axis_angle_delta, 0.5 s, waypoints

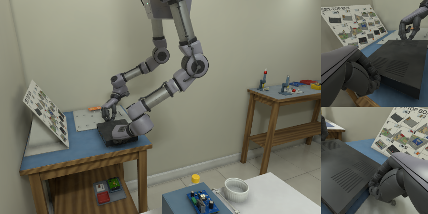R 289 -146 31, -6 37 -93, 82 54 16, 0, tips 13 38 123, 20 47 124, 5 49 124, -12 42 60, -27 39 55. L 220 95 31, 3 -48 -88, -90 37 -23, 0, tips 12 -37 123, 20 -45 123, 5 -49 125, -12 -42 60, -27 -38 55. Base. Camera 188 1105 566, -14 -93 -34, -99 15 1

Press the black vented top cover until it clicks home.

right position: 0.2 -0.3 0.1; rotation: 0.95 0.30 -0.05 0.3; thumb: 0.1 0.2 -0.1; index: 0.0 0.4 0.2; middle: 0.0 -0.1 0.0; ring: 0.0 0.0 -0.1; little: -0.1 0.0 -0.1
left position: 0.1 0.4 0.1; rotation: -0.60 -0.26 0.76 0.3; thumb: 0.1 -0.3 -0.1; index: 0.1 -0.8 0.3; middle: 0.0 0.0 0.0; ring: 0.0 0.0 0.0; little: 0.0 0.0 0.0
base: 0.0 0.0 0.0
